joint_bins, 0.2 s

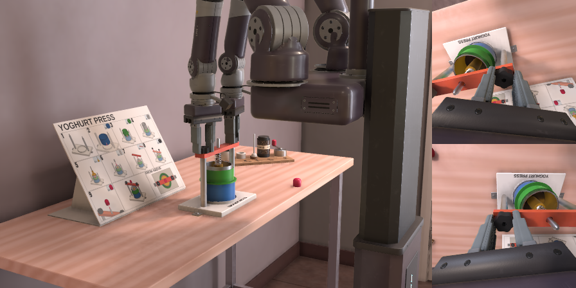R joints -3 21 50 97 0 12 -8, 367 -174 184, -1 0 -100, -19 98 0, 32. L joints -33 39 27 99 0 16 8, 368 -10 183, 0 0 -100, 41 91 0, 33. Torso joints 936. Base. Camera -441 1308 506, 49 -85 -20, -86 -50 0

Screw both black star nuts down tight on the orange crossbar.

127 125 132 125 123 129 218 61 129 127 130 128 132 126 40 62 128 128 128 128
